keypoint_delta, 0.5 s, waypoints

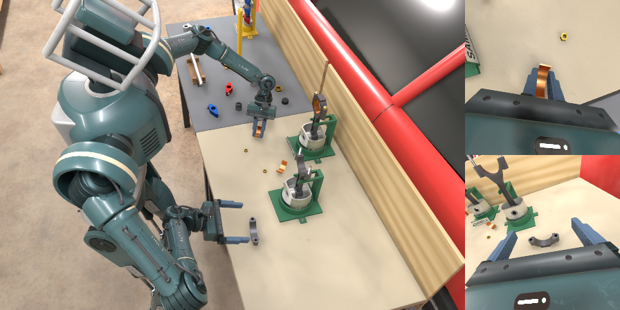R 32 1052 629, 94 32 15, 15 2 -99, 110. L 107 1155 1095, -13 86 -49, -97 0 25, 20. Base. Camera 1170, 0 76 65, 100 0 0

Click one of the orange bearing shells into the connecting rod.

R500500500501501500501500500 L495474488519500495481500505
